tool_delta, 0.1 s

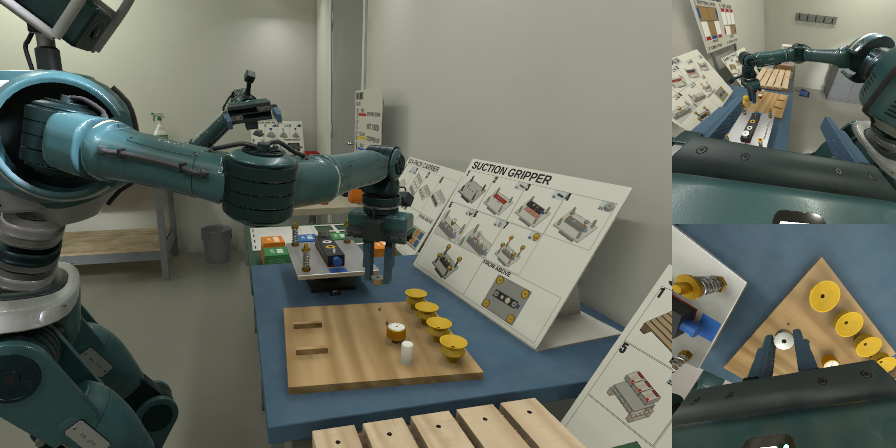R 81 304 775, -1 100 0, 90 0 -44, 26. L -200 36 1119, 30 22 -93, -95 14 -28, 110. Base. Camera 386, 0 26 97, 100 -1 0

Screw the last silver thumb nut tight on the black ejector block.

R508484471501499453492 L500500500 B500500500
